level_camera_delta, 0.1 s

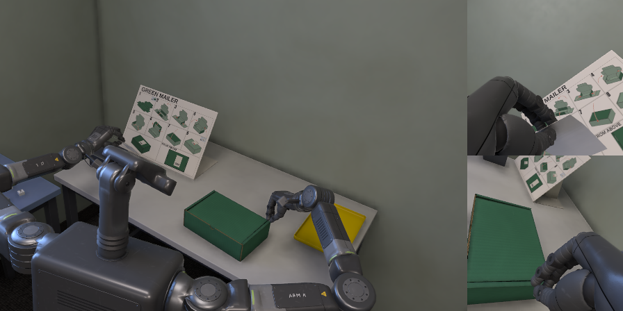R 213 852 1044, -23 97 9, -38 -17 91, 0, tips 15 41 124, 24 50 125, 6 50 125, -10 41 60, -21 40 54. L -348 813 1376, 44 56 70, -30 83 -47, 0, tips 15 -42 123, 24 -52 125, 6 -54 124, -10 -43 56, -22 -42 51. Base. Camera 1016, 5 52 85, 99 -10 0

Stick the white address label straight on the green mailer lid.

R500503504501498500500t500504499i499498499m500498499r500499500l500500500 L549505470501501499500t502489496i498508497m500506497r500500500l501501501 B500500500
